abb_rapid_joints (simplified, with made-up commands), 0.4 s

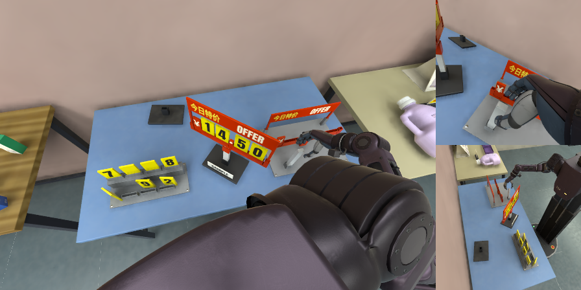R joints -44 28 51 104 78 -59 -17, 222 -450 156, 10 33 -94, 95 -30 0, 42, tips 13 12 105, 18 67 106, 3 66 105, -10 66 102, -23 69 92. Torso joints 800. Base. Camera 106 -36 735, 42 -24 -87, -50 -87 0
MoveAbsJ [-44.1,28.4,50.6,104.3,78.5,-58.5,-17.3], v10, fine, tool0;
g_MoveTo 42.3;
Set_thumb [12.6,11.7,104.7];
Set_index [17.6,66.6,105.7];
Set_middle [3.4,66.5,105.4];
Set_ring [-10.5,66.3,102.3];
Set_little [-23.0,69.1,91.6];
Set_torso [799.7];
Set_base [0.0,0.0,0.0];

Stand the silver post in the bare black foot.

MoveAbsJ [-41.9,26.9,47.4,100.9,77.4,-56.2,-20.5], v80, fine, tool0;
g_MoveTo 30.4;
Set_thumb [13.0,22.2,103.5];
Set_index [17.6,59.5,104.9];
Set_middle [3.4,62.3,105.2];
Set_ring [-10.5,63.3,102.3];
Set_little [-22.8,64.9,91.7];
